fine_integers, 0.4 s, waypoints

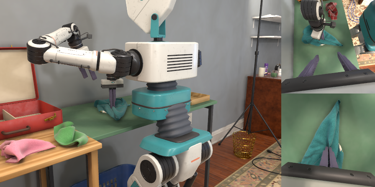R 451 2 38, 1 0 -100, 40 92 0, 3. L 409 175 241, 1 -38 -92, -100 -3 0, 81. Base. Camera -757 835 421, 74 -65 -20, -66 -75 0
45072,166,3771,6353,30685,35,311,40908,17511,24075,20328,-19797,3999,8052,0,0,0

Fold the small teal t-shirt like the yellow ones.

44873,-72,5873,6367,30695,19,593,40905,17508,24076,20329,-19798,3999,8052,-1,0,1
